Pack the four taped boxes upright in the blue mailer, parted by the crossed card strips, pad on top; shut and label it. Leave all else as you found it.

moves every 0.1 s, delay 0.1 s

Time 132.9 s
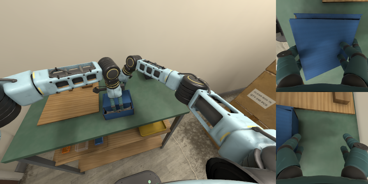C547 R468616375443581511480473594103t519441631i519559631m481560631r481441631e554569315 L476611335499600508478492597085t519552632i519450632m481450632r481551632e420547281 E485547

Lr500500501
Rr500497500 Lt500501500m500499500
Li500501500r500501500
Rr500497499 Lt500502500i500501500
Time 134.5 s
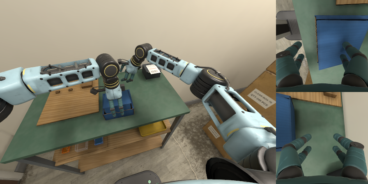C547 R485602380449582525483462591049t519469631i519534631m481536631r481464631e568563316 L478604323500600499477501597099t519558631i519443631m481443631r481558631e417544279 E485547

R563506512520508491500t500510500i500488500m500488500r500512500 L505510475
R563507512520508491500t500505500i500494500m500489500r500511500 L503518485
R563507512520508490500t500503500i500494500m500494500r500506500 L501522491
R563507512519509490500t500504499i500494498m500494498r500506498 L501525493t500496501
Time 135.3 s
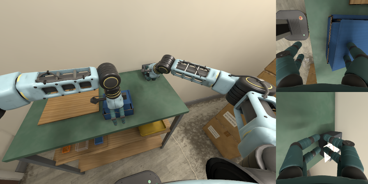C546 R518605389468573560487434574007t519487629i519511628m481511628r481489628e596564307 L480607317499600504477495597105t519564629i519443631m481443631r481564629e413544279 E485547

Rt500513494i500481490m500481490r500519490 Lt500489503r500489504
R498497496t500508496i500487493m500485492r500514492 Lt500492502r500492503
Rt500489504i500515506m500513505r500486505
Rt500488505i500517506m500515505r500485505
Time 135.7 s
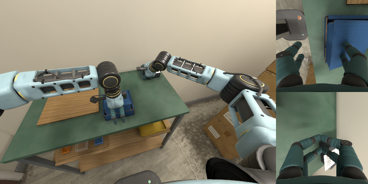C547 R514605387466576556487437577000t519491627i519504626m481506627r481493627e592563309 L480606317499600505477495597098t519557631i519443631m481443631r481558632e414543277 E485547

Rt500490504i500515505
R496499498499499501500t500490501i500514502m500513502r500487502 L499504497r500492501
R487496495494498503500t500481500i500521501m500520501r500480501 L499502497
R476492491490496505500t500471500i500530500m500529500r500471500 L500499497t500494501
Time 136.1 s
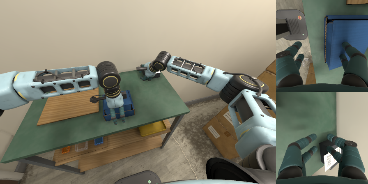C547 R513605387464576554487439578035t519474631i519525631m481525632r481475631e592563309 L480606316499600505477495597096t518555632i519443631m481443631r481556632e414543277 E485547

R469489489487495506500t500466500i500535500m500535500r500465500 L499496497r500494501
R466489488486494506500m500526499e476495511 L499494498t500497501r500496501
R466490488485494507500r500485499 Lt500499500
R465492489486494507500 Lt500502500r500501500
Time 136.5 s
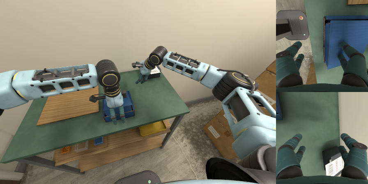C547 R502602383456581539485451586101t519441632i519558632m481558632r481442632e585562312 L480604316500600502477498597093t518552633i519443631m481443631r481551633e414543277 E485547

R464496491487495506500 Lt500505499r500505499
R462500493488495506500 Lt500505499r500506499
R461504494489496505500 Lr500505499
R461507496490496505500
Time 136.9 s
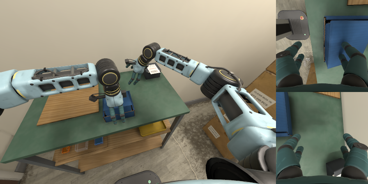C547 R490601380449582524483463591104t519440631i519560631m481560631r481440631e574563315 L480604316500600502477498597098t518557632i519443631m481443631r481556632e414543277 E485547

R461509496491496505500
R462511496492496505500
R466514495493497504500
R470518494
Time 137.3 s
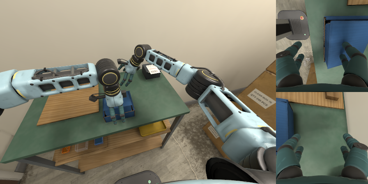C547 R479604379444582514481471594104t519440631i519560631m481560631r481440631e564564316 L481604316500600502477498597098t518557631i519443631m481443631r481557632e414543277 E485547

R475522492
R480523491
R485521490500500500500
R490516491e494505497
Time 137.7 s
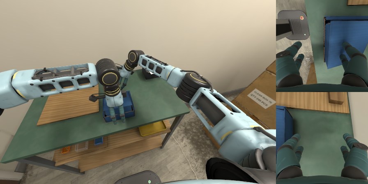C547 R470611377443581511480474594104t519440631i519560631m481560631r481440631e555567315 L481604316500600502477498597098t518557631i519443631m481443631r481557632e414543277 E485547

R496510491e500503499
R499506492e504501499
R501503494
R501501496
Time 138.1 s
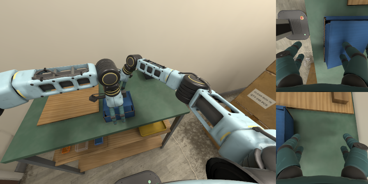C547 R469615375443581511480474594104t519440631i519560631m481560631r481440631e555569315 L481604316500600502477498597098t518557631i519443631m481443631r481557632e414543277 E485547

hold
hold
hold
R501499497 L498503509504500501500t500496500i500506500m500505500r500496500
R501500495 L497507519508499502500
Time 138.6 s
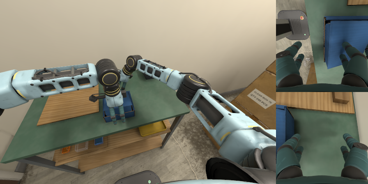C547 R469616374443581511480474594104t519440631i519560631m481560631r481440631e555569315 L481604316500600502477498597098t518557631i519443631m481443631r481557632e414543277 E485547

R502500494 L496511525510499503500t500496499m500505500
R502501494 L495512524510499503500t500496499i500504500m500505500r500497499
R502500493 L496511520508500502500t500497500r500497499e504500502
R502500493 L496510515506500501500t500499500i500501500m500501500r500499500e503502502
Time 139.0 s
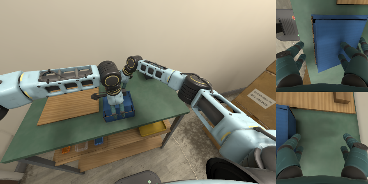C547 R469616373443581511480474594104t519440631i519560631m481560631r481440631e557569315 L479608324497599512476488596086t519551631i519449631m481449631r481553631e415544278 E485547

L497508510501500500500t500499500i500501500m500501500r500498500e503503502
L498505507498500499500t500495500i500505500m500505500r500495500
L499503504497500499500
L499501503r500495500
